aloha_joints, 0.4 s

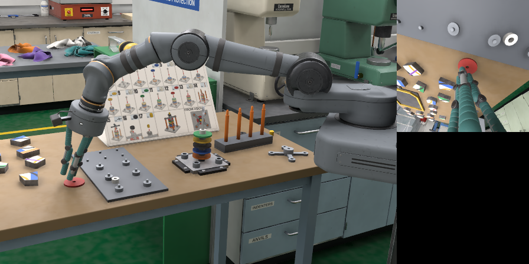R joints -23 8 73 43 -13 52 76, 790 223 833, 32 9 -94, -91 -25 -33, 16. Torso joints 754. Camera -2 1298 1401, 34 -88 -32, -93 -37 3
[-0.404, 0.137, 1.270, 0.759, -0.233, 0.904, 1.325, 0.12, 0.754]

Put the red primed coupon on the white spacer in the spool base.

[-0.418, 0.162, 1.250, 0.813, -0.197, 0.813, 1.333, 0.44, 0.754]
